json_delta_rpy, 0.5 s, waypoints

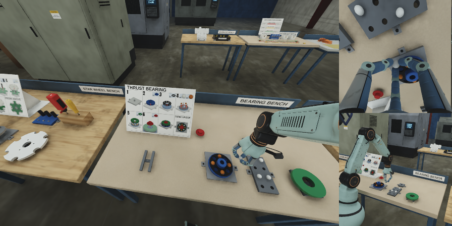R 397 -17 82, 0 0 -100, -73 68 0, 14, tips 0 -14 146, 14 8 146, -13 7 146. Base. Camera 52 236 632, 67 22 -70, 31 -95 0

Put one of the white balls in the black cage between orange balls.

{"arm": {"position": {"x": -4.3, "y": 55.4, "z": -25.8}, "rotation": {"roll": 0.3, "pitch": 0.1, "yaw": 9.3}, "grip": 0.00, "thumb": {"thumb_x": 0.0, "thumb_y": 7.6, "thumb_z": -3.3}, "index": {"index_x": -9.2, "index_y": -5.5, "index_z": -5.1}, "middle": {"middle_x": 10.0, "middle_y": -5.5, "middle_z": -5.1}}, "base": {"forward": 0.0, "left": -0.1, "turn_left": 0.0}}
